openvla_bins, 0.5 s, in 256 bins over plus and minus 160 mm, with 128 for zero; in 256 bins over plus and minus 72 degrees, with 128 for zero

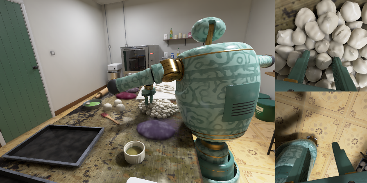R 696 -94 1158, 6 95 31, 97 -12 19, 40. L 87 93 1016, 4 95 31, 71 -25 66, 41. Base. Camera 445, -6 -95 -31

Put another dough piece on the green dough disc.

128 128 128 128 128 128 93 128 128 127 128 128 128 29 128 128 128
